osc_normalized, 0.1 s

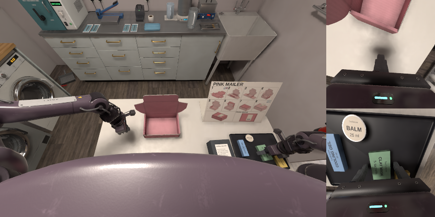R 245 -634 26, 0 0 -100, 16 -99 0, 75. L 364 213 112, 0 -13 -99, -96 -29 4, 0. Base. Head 0 60. Camera 122 -2 785, 50 0 -87, 0 -100 0

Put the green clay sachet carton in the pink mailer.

[-0.002, 0.000, -0.006, 0.000, 0.000, 0.000, -0.37, 0.000, 0.000, 0.000, 0.000, 0.000, 0.000, 1.00, 0.000, 0.000, 0.000, 0.000, 0.000]
